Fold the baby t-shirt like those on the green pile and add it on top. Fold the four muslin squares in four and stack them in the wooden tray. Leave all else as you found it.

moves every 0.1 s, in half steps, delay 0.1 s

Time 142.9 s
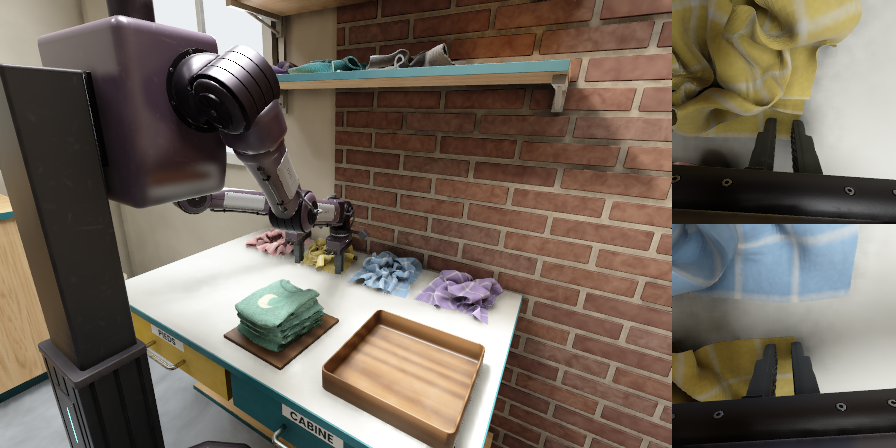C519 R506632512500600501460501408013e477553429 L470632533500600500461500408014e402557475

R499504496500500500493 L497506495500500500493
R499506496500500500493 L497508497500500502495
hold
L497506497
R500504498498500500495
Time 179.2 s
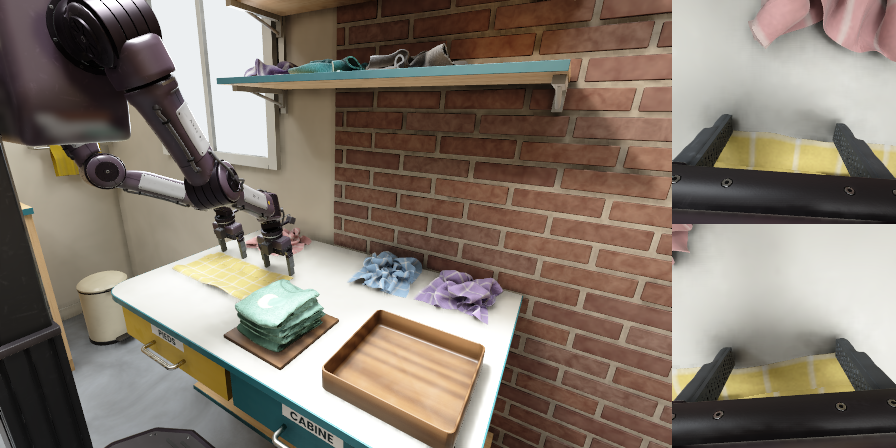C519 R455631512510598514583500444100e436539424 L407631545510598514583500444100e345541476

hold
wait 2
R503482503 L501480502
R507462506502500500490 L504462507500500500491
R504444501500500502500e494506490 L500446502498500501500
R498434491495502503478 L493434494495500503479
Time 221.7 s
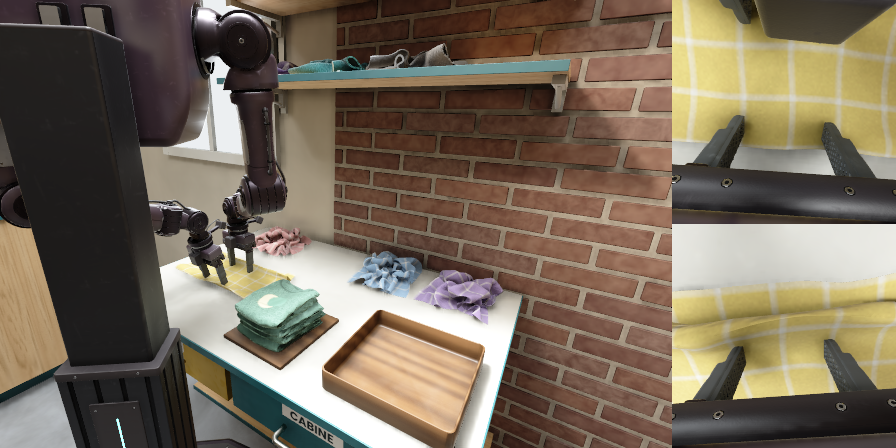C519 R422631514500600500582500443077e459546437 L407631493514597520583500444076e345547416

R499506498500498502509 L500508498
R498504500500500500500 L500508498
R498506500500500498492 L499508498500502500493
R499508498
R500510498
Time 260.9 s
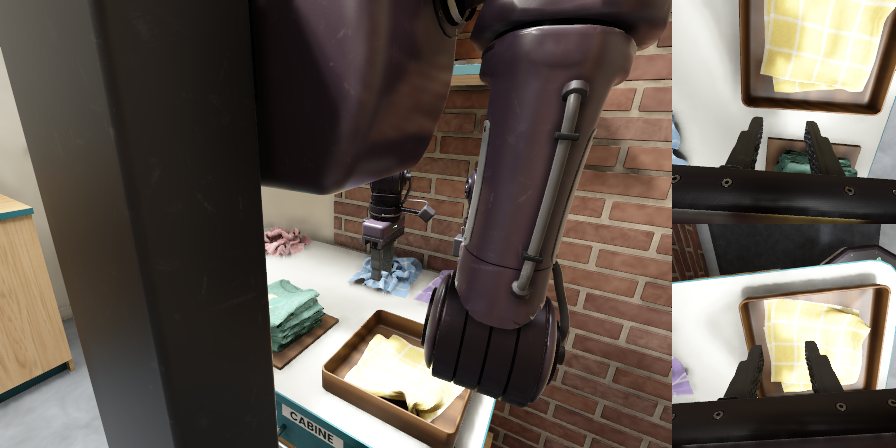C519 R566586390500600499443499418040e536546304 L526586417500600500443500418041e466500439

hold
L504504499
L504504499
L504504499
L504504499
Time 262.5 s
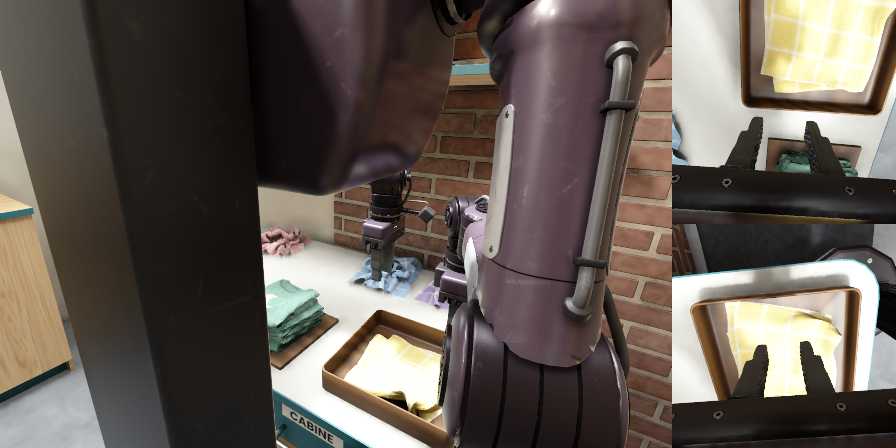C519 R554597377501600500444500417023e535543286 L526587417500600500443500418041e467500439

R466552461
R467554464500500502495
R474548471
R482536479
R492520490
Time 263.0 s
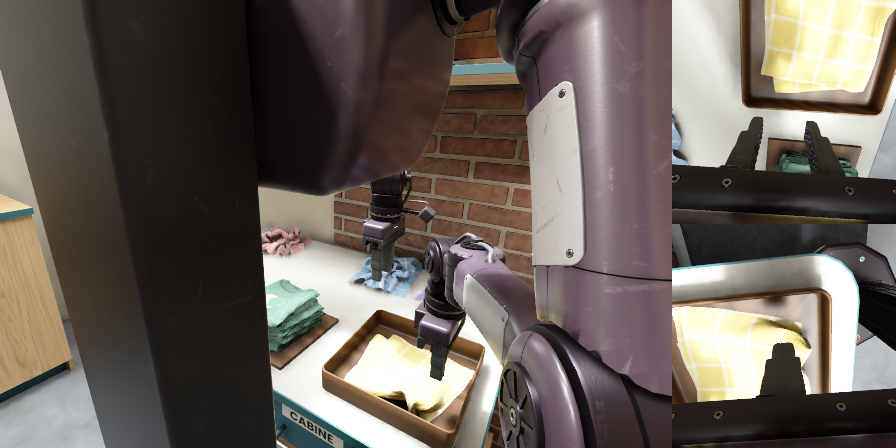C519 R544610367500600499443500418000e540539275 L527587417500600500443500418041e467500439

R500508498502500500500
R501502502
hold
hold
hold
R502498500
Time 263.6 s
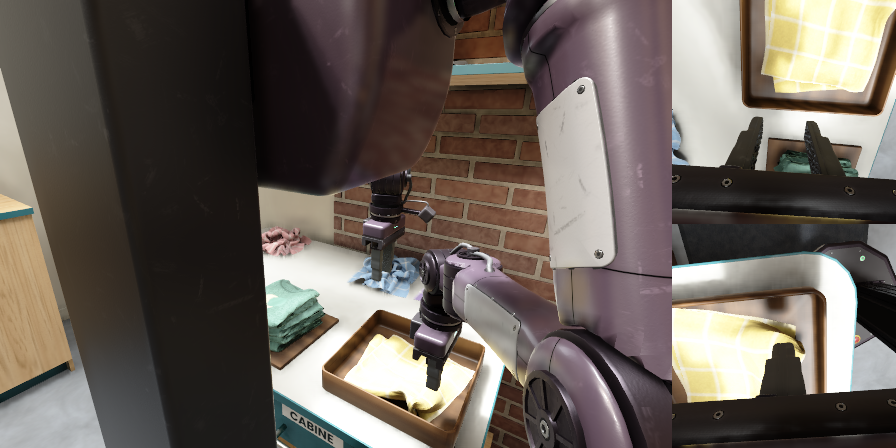C519 R543613365501600500444500417000e542538274 L527587417500600500443500418041e467500439

R501498502
hold
hold
hold
R493502503
R486506507
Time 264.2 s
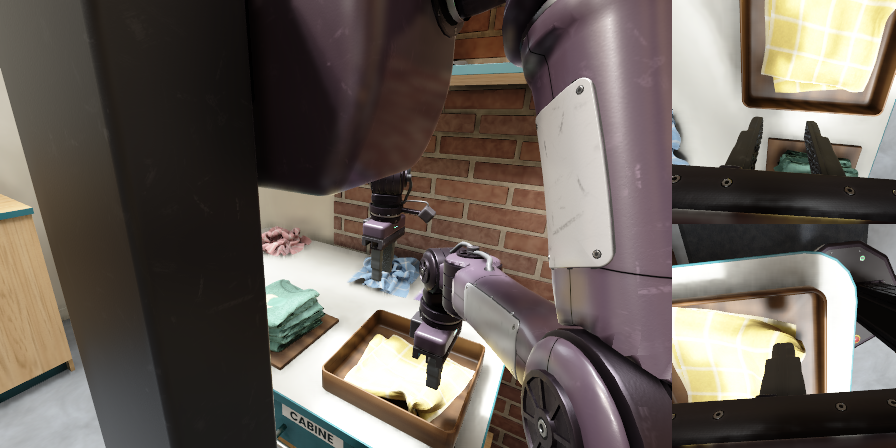C519 R542612366501600500444500417000e542538274 L527587417500600500443500418041e467500439

R482510508
R477512509
R478514507
R481516504
R487518501
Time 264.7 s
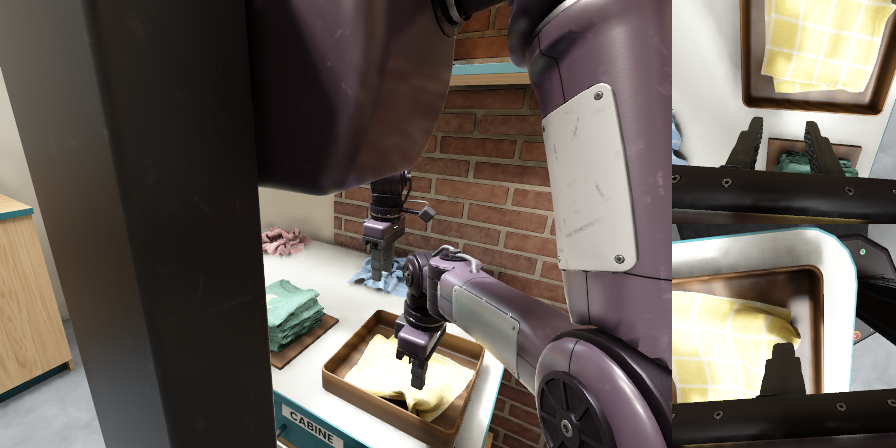C519 R536616368501600500444500417000e546540277 L527587417500600500443500418041e467500439

R492520500501500502500
R494522499
R497524497
R499526496500500502500
R503524495e503514531
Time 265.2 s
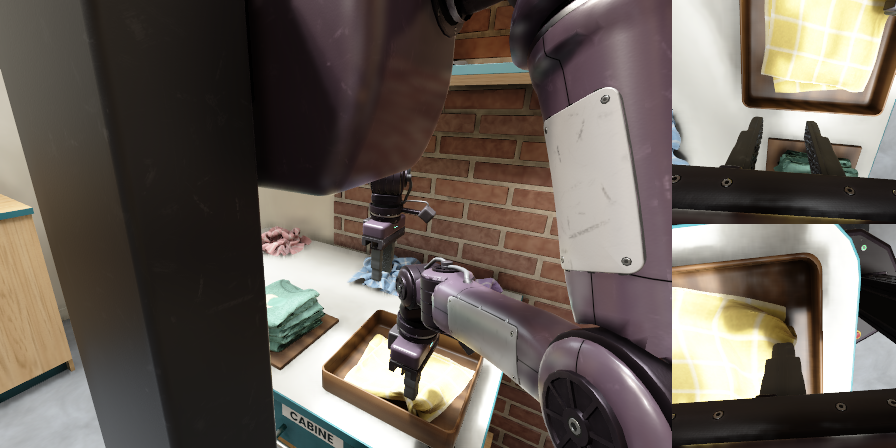C519 R535622368500600500444500417000e547540278 L527587417500600500443500418041e467500439

R510522492
R513520489
R515520489
R517520490
R519520488
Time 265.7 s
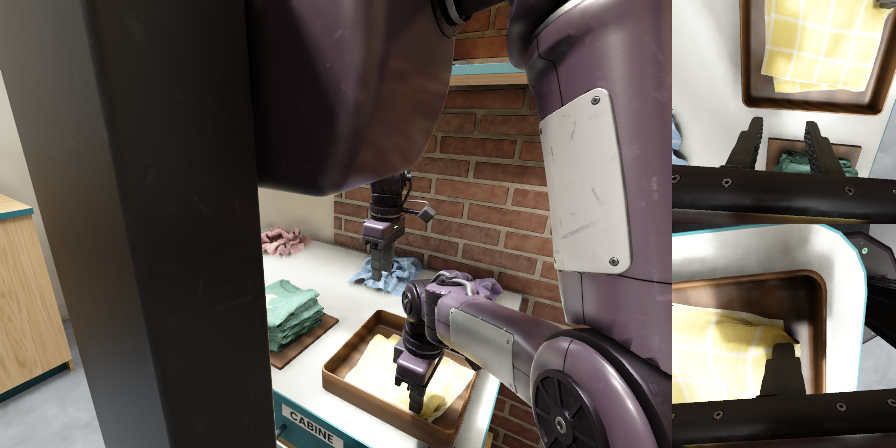C519 R537626365500600500444500417000e546540278 L527587417500600500443500418041e467500439

R517518488
R515516489
R512512493
R507506496
hold
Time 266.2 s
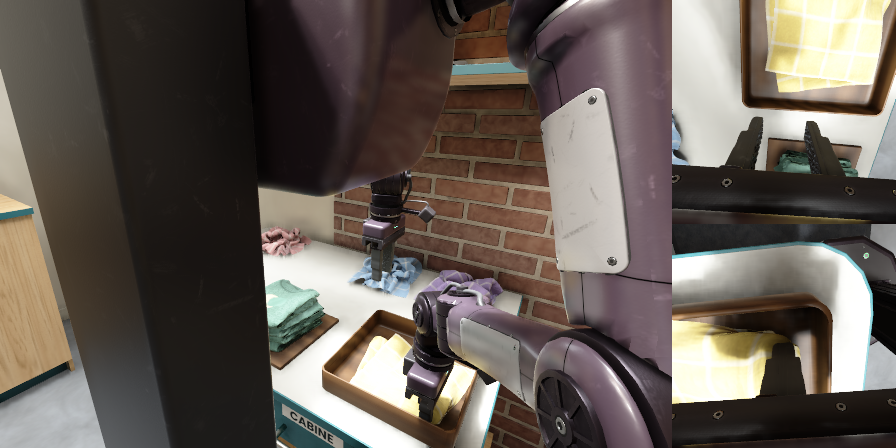C519 R541630363499600500444500417000e546540277 L527587417500600500443500418041e467500439

hold
hold
hold
R502504499
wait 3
R502484499
R504460501500500500510
R507440504500500500509
R510430509500500500518
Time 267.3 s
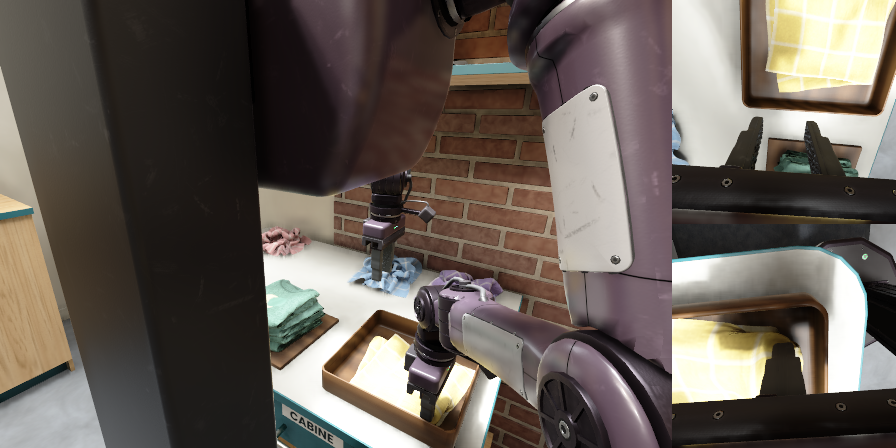C519 R541626363500600500444500417000e545539275 L527587417500600500443500418041e467500439

R518426519
R524426528502500500523
R532430538
R537436543500500502524
R541444546
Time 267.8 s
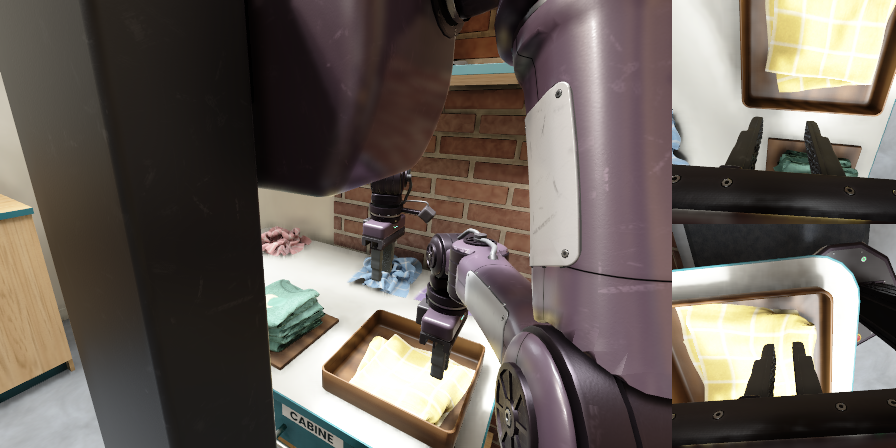C519 R547605369501600500444501417023e538539277 L527587417500600500443500418041e467500439

R543452547502500500503
R544458549
R547462552500500500504
R550468557
R552472561
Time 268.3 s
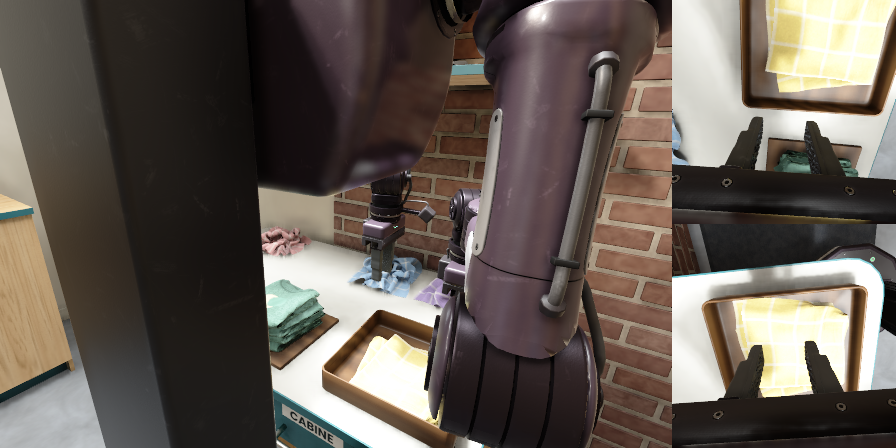C519 R558592382500600500444500417040e533545294 L527587417500600500443500418041e467500439

R545478554
R534486539
R518496519
R507500504502500500503
hold
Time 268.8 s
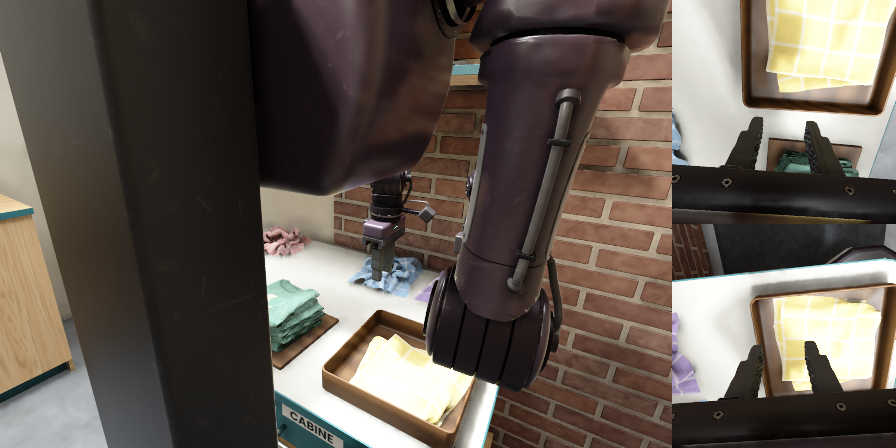C519 R568587395500600500444500417040e538547309 L527587418500600500443500418041e467500439

hold
hold
hold
hold
hold
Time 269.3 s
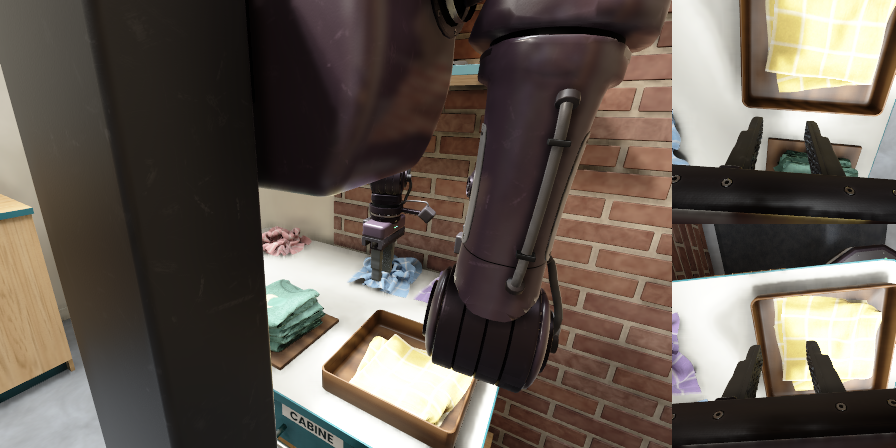C519 R568587395500600500444500417043e538547309 L527587417500600500443500418041e467500439

R500500498
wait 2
L513516497500500500496e467490511
L524532495500500500486e482488508
L532546495e489502502
L537556498500500500476
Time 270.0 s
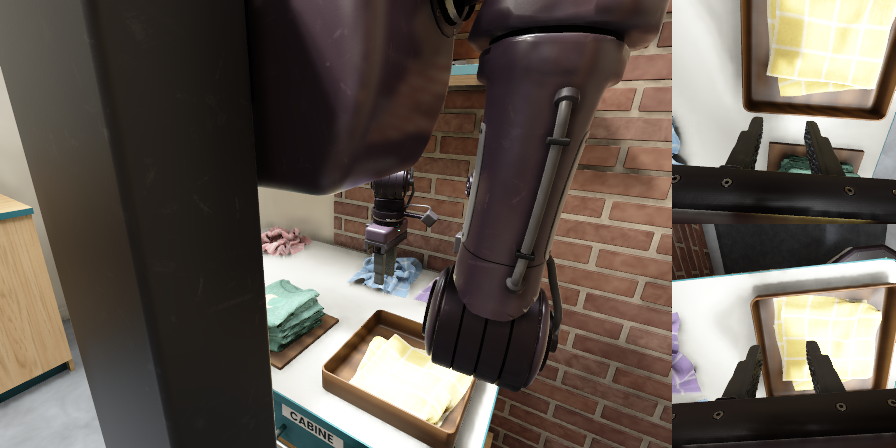C519 R568587395500600500444500417043e538546309 L530591417500600500443500418041e472500437

L533562497
L529564499500500500484
L523566499
L516566500
L513566499
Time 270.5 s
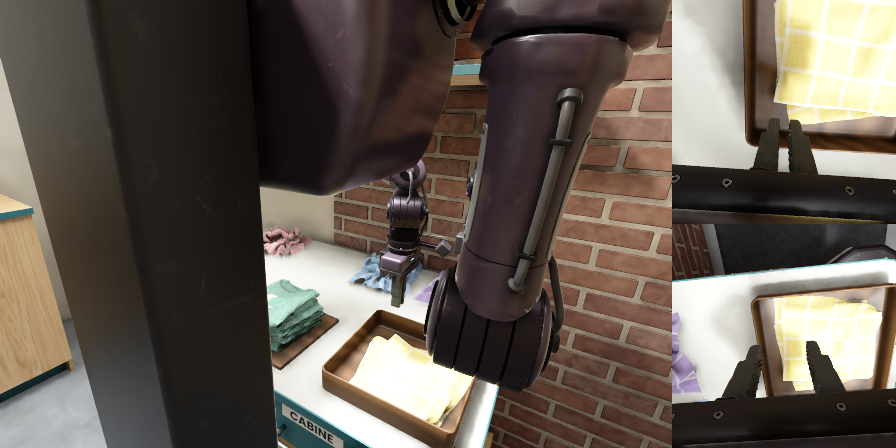C519 R568587395500600500444500417043e538546309 L537608417500600499443499418008e479508430

L510568500502500499492
L508570502
L504568499
L505556497
L502542499
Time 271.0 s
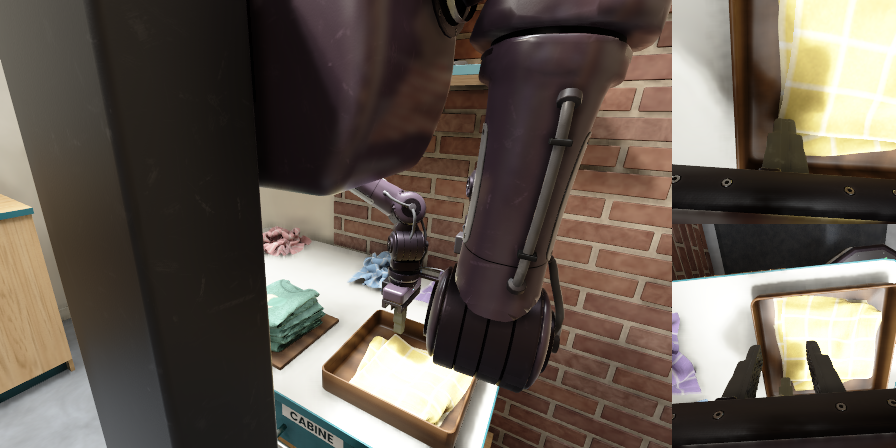C519 R568587395500600500444500417043e538546309 L539625418500600500443500418000e483515424

L502524500
hold
hold
hold
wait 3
L501502496
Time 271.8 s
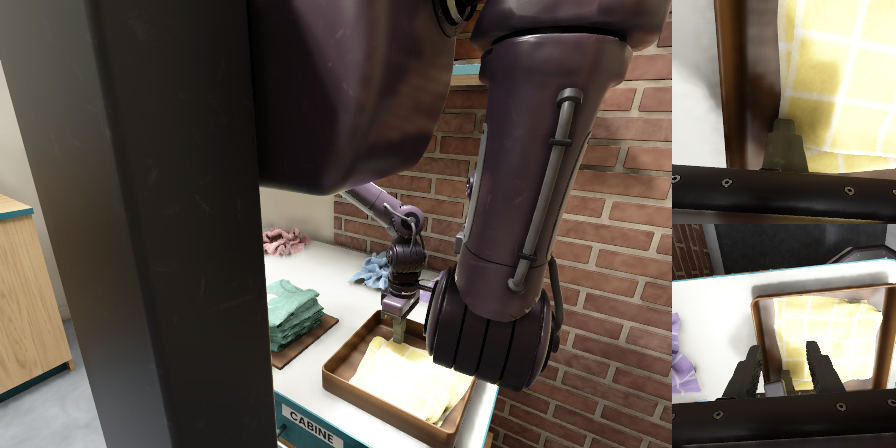C519 R568587395500600500444500417043e538546309 L539630418500600500443500418000e484517421

hold
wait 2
L502504499
L502506499
L502508499
L502508499
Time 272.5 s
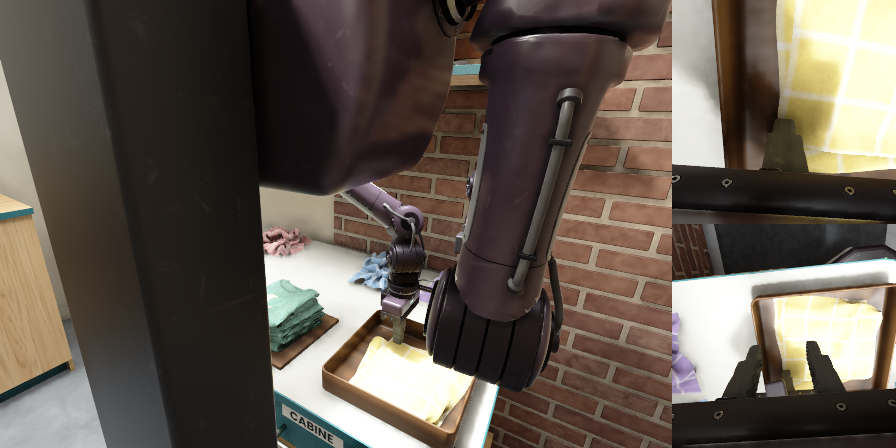C519 R568587395500600500444500417043e538546309 L539630417500600500443500418000e484517421

L500506500
L495506503
L490508506
L488508507
L486508507500500502500
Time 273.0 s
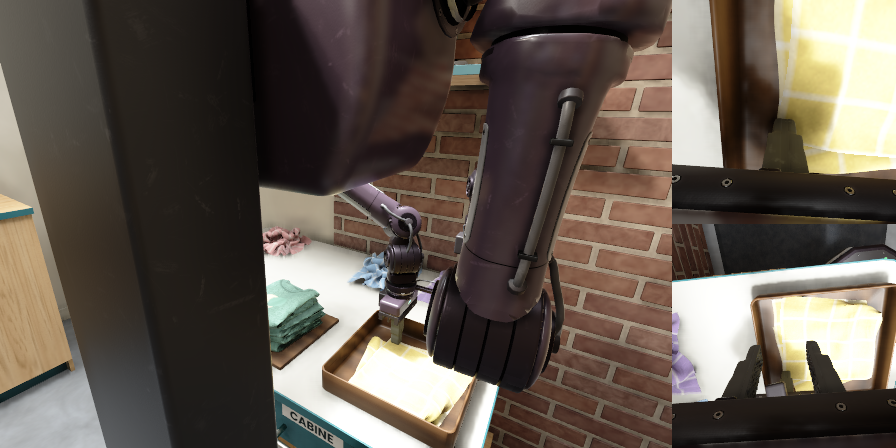C519 R568587395500600500444500417043e538546309 L537631418501600500443500418000e483517421

L486508507
L486506507
L486506507
L486508507
L486506507
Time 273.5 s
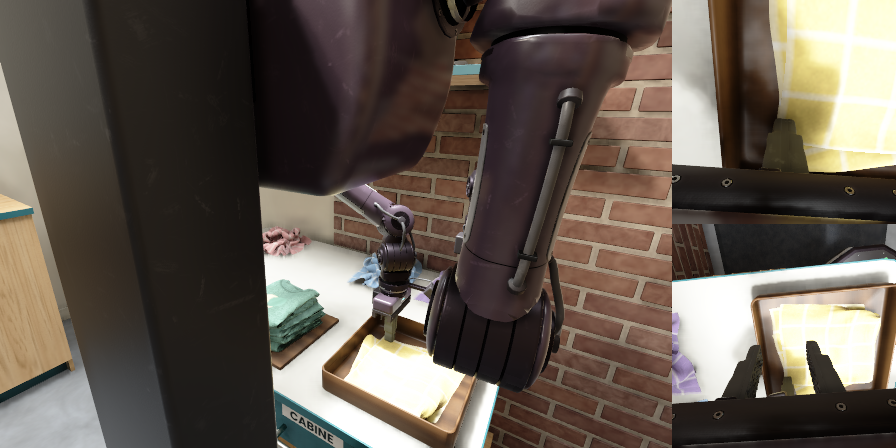C519 R568587395500600500444500417043e538546309 L534631420500600500443500418000e479517424

L488506506
hold
hold
hold
R494510488500500502495 L500502498
R487520476500500502486 L500498500
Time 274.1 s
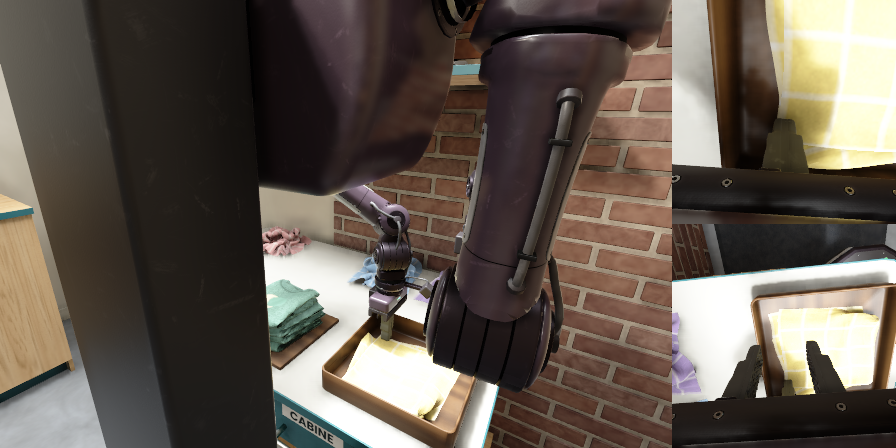C519 R568587395500600500444500417043e538546309 L532631421500600500443500418000e478517425

R481528467 L500492500
R475534459502500500478 L500488498
R473538457 L500490498
R473540459500500502479 L502494499
R473540459 L504498501
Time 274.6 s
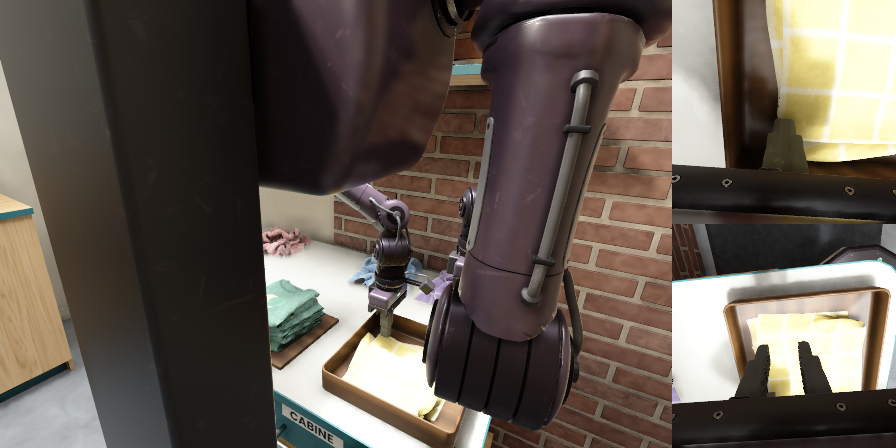C519 R562594386500600500443500418021e535545298 L532628421500600500443500418000e477515426

R473538457500500500495 L505502503
R471536456 L505504505
R471538456501500502493 L504502507
R475540459501500502500 L504502507502498500500
R478542464 L505504505
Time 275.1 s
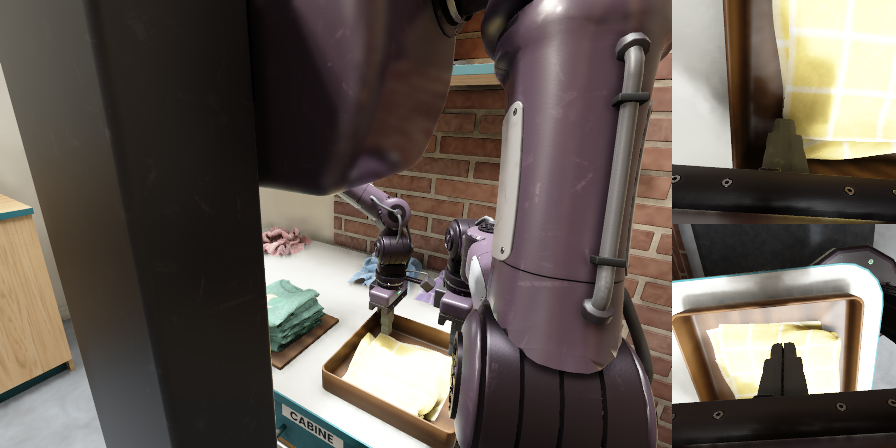C519 R554605374500600500443500418000e535542284 L532628423500600500443500418000e477515426

R481548469 L504512501
R485550474 L502518499
R490544479 L502520499
R495534487 L502520499
R499520494 L500514498
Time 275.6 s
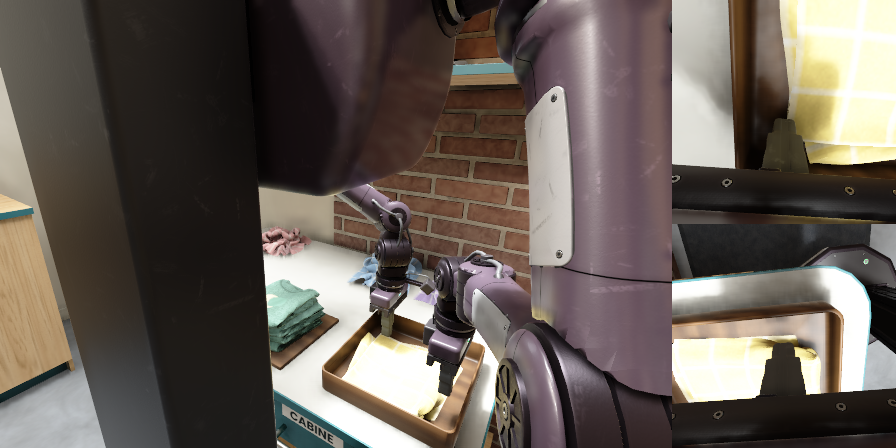C519 R549617365500600500443500418000e539539276 L533630424500600501444500417000e478516425

hold
hold
hold
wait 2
R501500502
hold
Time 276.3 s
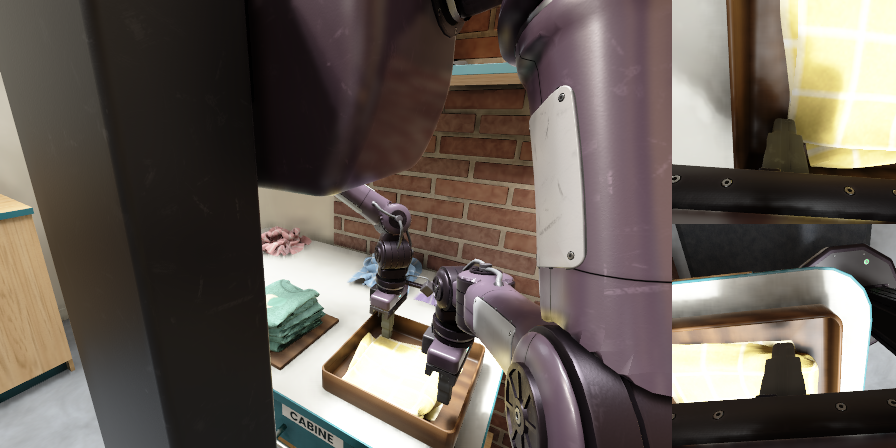C519 R548620365500600500444500417000e540539276 L533631424500600500444500417000e479516424

hold
hold
R502508500
R502518500
R502526500e524510522
R502530500e523512524
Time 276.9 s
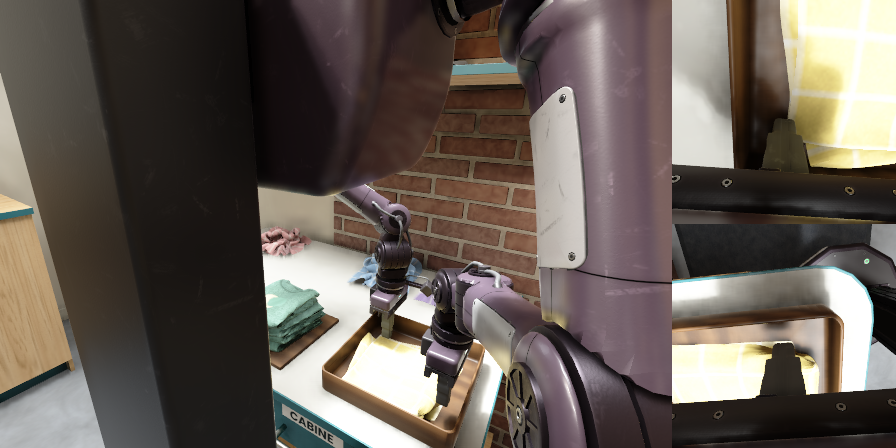C519 R548621365500600500443500418000e541540277 L533631424500600500444500417000e479516424

R500532502e527512527
R501532502e527512527
R501526502e525510526
R500520502e521510523
R500512500e518508521
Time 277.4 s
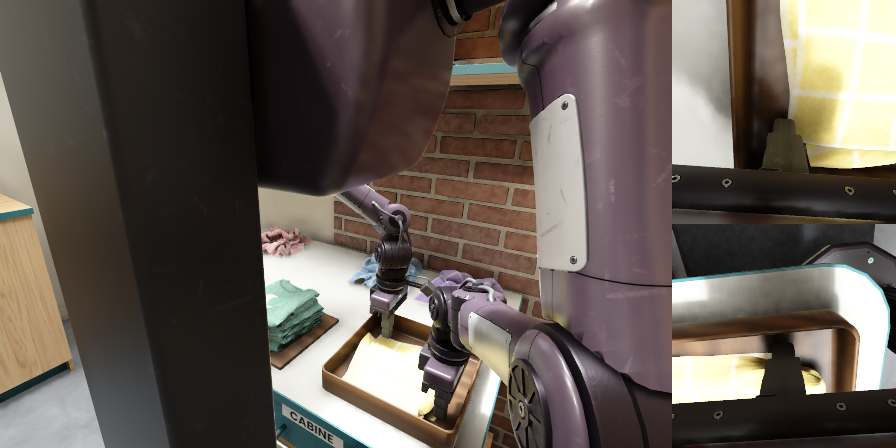C519 R548629365500600500443500418000e543541279 L533631424500600500444500417000e479516424

Re514508518
hold
hold
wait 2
R502504500
hold
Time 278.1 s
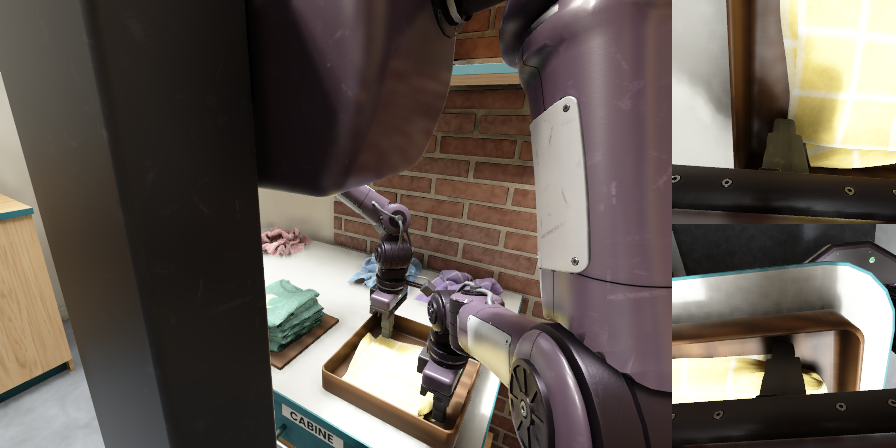C519 R548631365500600500444500417000e543541280 L533631424500600500444500417000e479517424

R500504498
R499504494
R498504489
R497504487500500500500
R497504487
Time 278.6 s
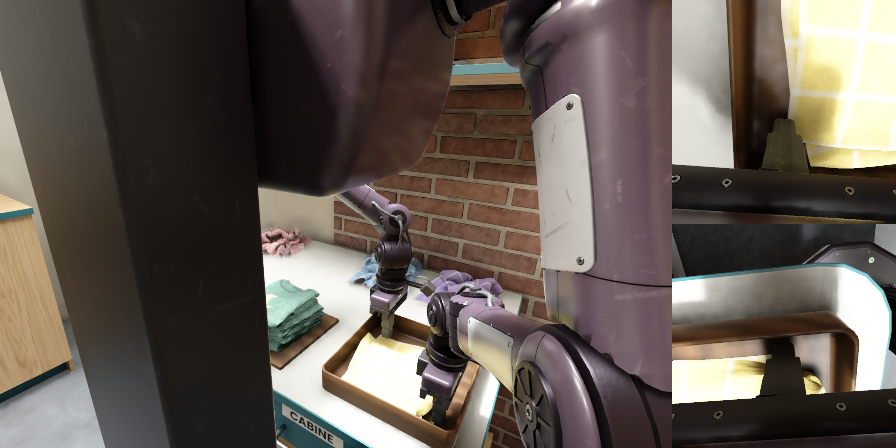C519 R547631364500600500443500418000e543541279 L533631424500600500444500417000e479517424

R497504487
R497506487
R497506487
R497506485
R497504485
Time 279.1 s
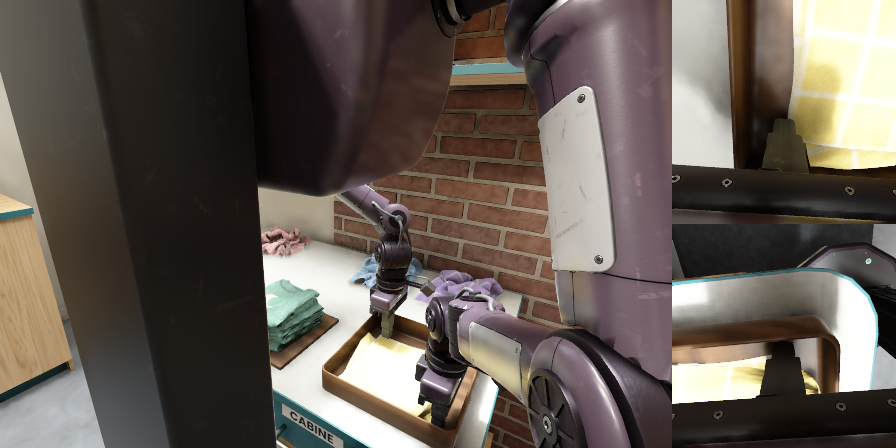C519 R546631361500600500443500418000e544539276 L533631424500600500444500417000e479517424

R497506487
R500506492
hold
hold
R500484498 L500490498
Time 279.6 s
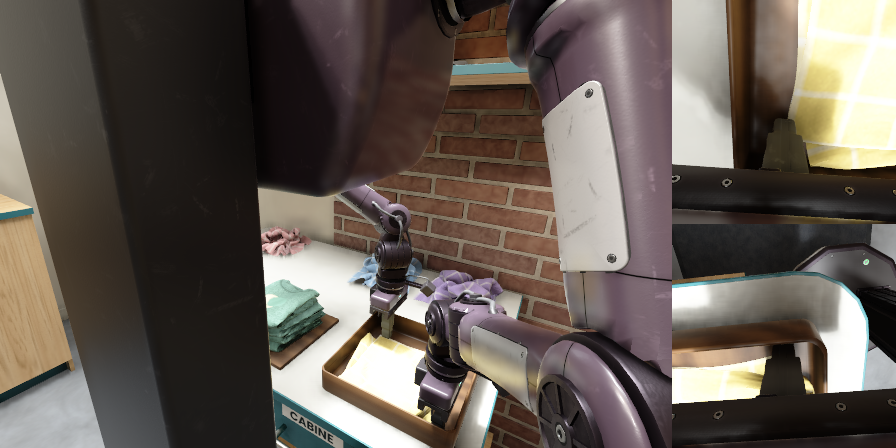C519 R545631359500600500443500418000e544539274 L533631424500600500444500417000e479517424

R500462498498500500510 L500470498500502500510
R501440504500500500508 L502448499500502500508
R504428509500500500517 L500436498500500500517
R512426521 L499434496e451462544
R521430534500500502522 L497438497500500500525
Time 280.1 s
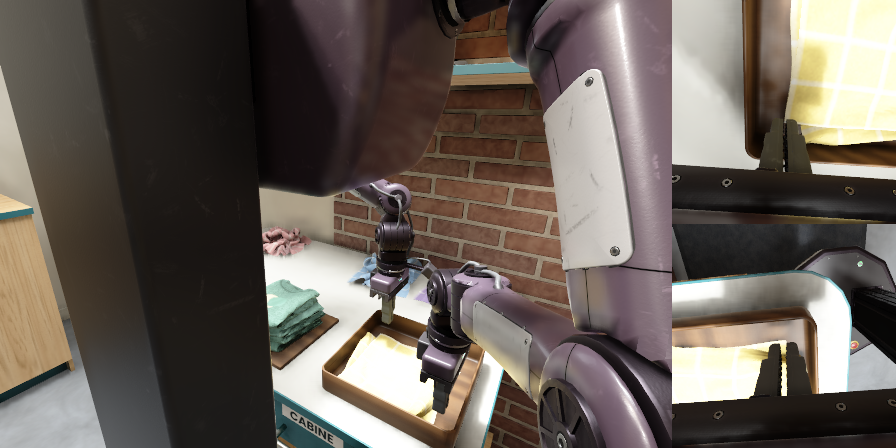C519 R546616360501600499444500417006e542537271 L532618424500600500443500418009e475512430

R530434546 L497440497
R535440553501500502526 L495444497500500502508
R538448556502500500500 L495450495
R539454554500498500505 L497454495500500502504
R543460555 L497460493
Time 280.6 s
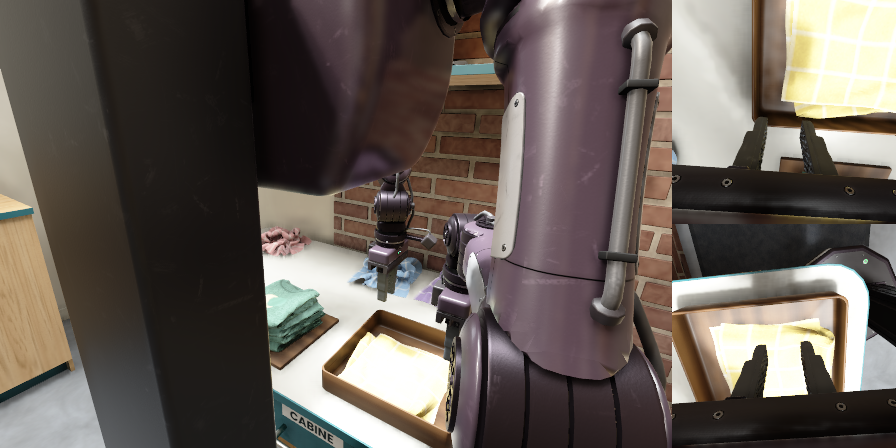C519 R554599373500600499443500417036e533541282 L531602423500600500443500418036e471505436

R544464559502500500503 L497462493500500500504
R545470564 L496464493
R545474564 L496468491e455468525
R541480555 L497476493e462464524
R532488540 L499486494e461472520
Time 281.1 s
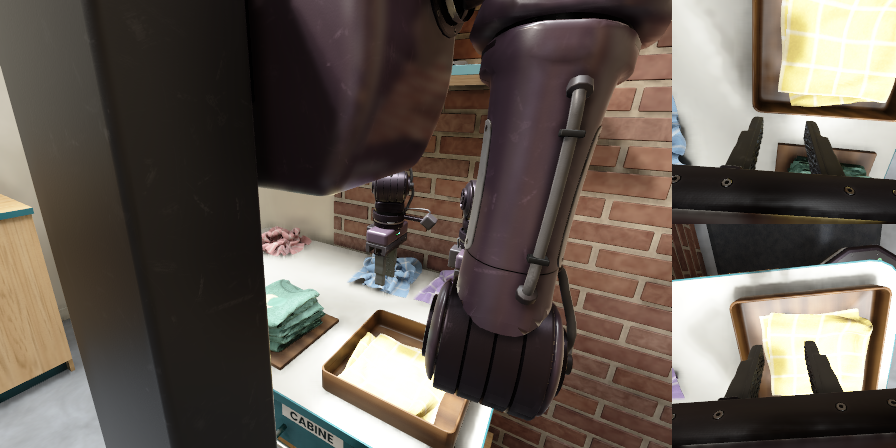C519 R565590390500600500444500417039e536546302 L529591422500600500443500418040e469499439

R518496521 L501494494
R507500506500500500503 L501500496500500500503
R500502498
hold
hold
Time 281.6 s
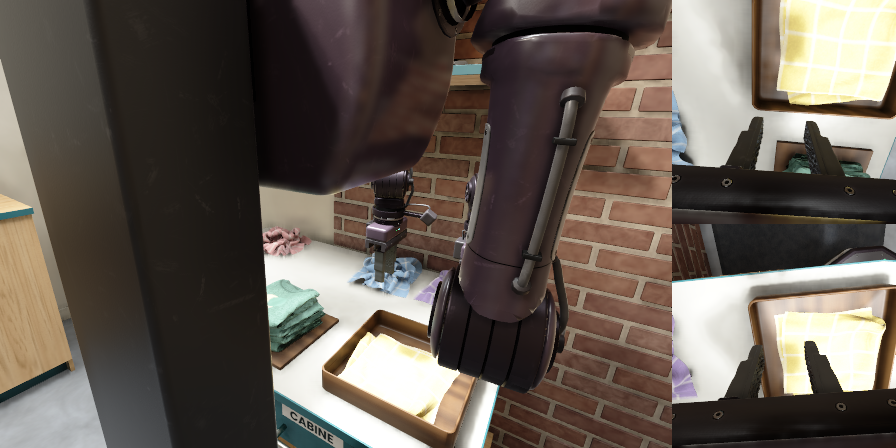C519 R568589394500600499444499417042e538546308 L529590422500600500443500418040e469496440

L502502499500500502503
L503502497
hold
hold
hold
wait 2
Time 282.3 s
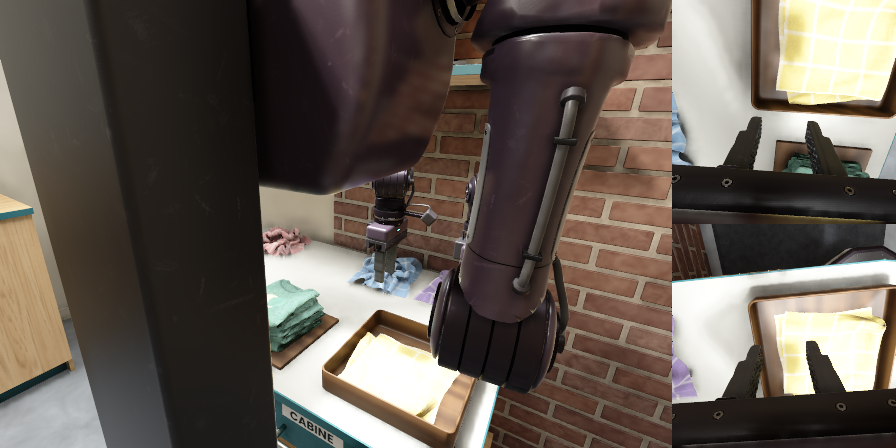C519 R568589394500600499444499417042e538546308 L529590421500600500443500418043e469496440

R500502498
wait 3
R512502517502498500500 L515502516
R524502538504494499500 L528504537502500499500
R534502559504492499500 L542504559505500497500
R541504573505490497500 L549504571505500497500
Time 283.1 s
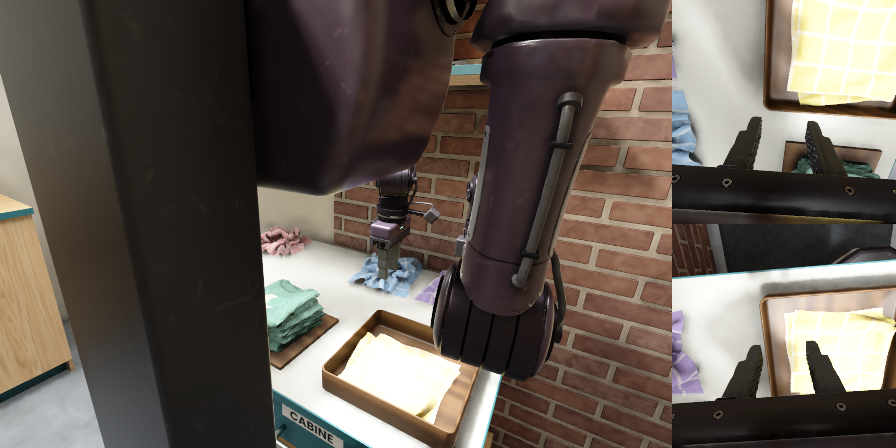C519 R572590402501600501447501415042e542546315 L534590429501600502443502418043e472495439

R543502580505490497500 L554504576505500497500
R544502578505490497500 L555504574505500497500
R544502578507488497500 L553504574505500495500
R541502573507488497500 L549502571505500495500
R531500561505492497500 L541502561505500497500
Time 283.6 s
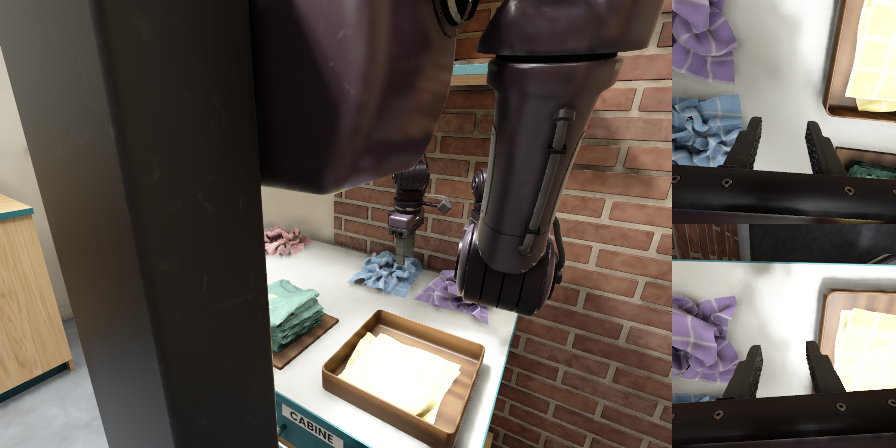C519 R583591423503600505455506411042e551543330 L547591449504600505443506418043e480494436

R523500544505494497500 L531502544
R513500522 L518502521502500499500
hold
hold
hold
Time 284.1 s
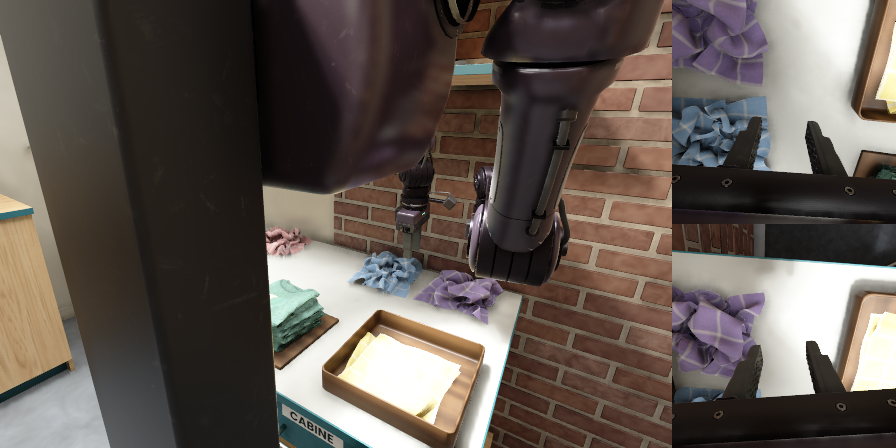C519 R588590431505600507459509409042e557539339 L552591457505600507443509418043e487493433

hold
hold
B503499500
B511497499
B521495499
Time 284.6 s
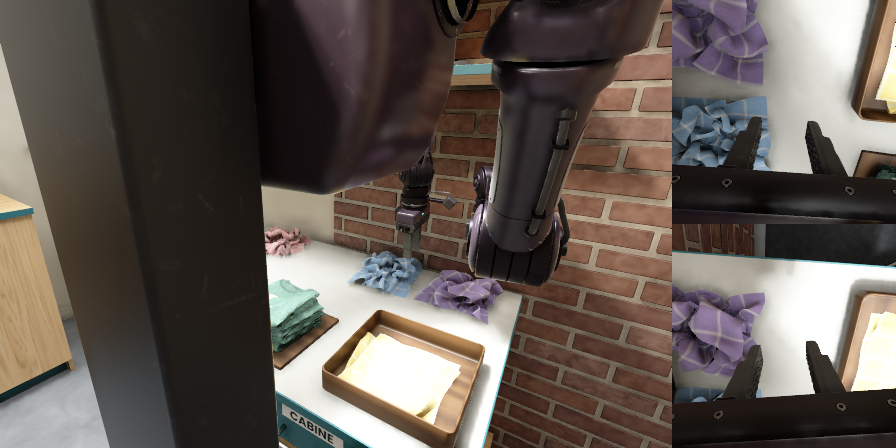C519 R588590431505600507458509409042e558539339 L552590457505600507443509418043e487493433

B529494499
B532493498
B529494498
B521495499
B509498500
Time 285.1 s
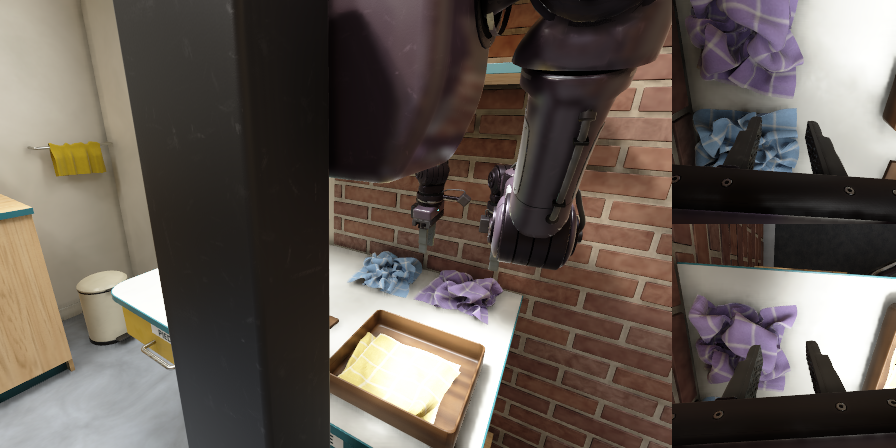C519 R601591443504600507458508410042e569539349 L566592469505600507443508418043e499493443

hold
hold
hold
hold
hold
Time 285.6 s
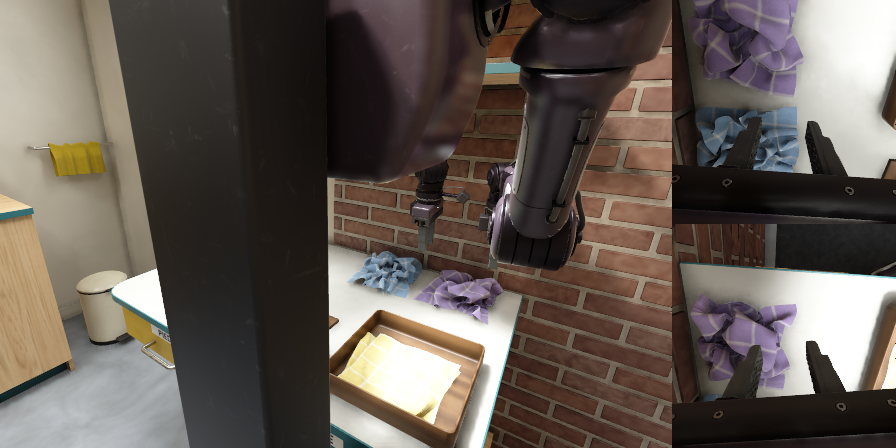C519 R600590442505600508458509410042e570539350 L564590468506600507443509418043e500493445

hold
hold
hold
hold
R501500494500500500500 L501500496
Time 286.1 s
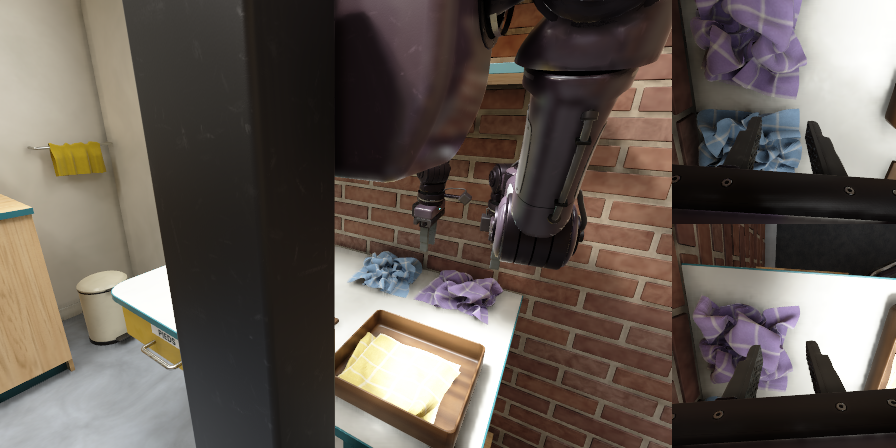C519 R601590442505600507458509410042e570539350 L566591469505600507443509418043e500493445

R505508495e506498520 L502508499e469506518
R503522497e504512519 L504522499e469520518
R500538498e502526519 L504538499e469536518
R499548498e502532519 L503550497e470546516
R499552498e504532517 L500554498e470548514
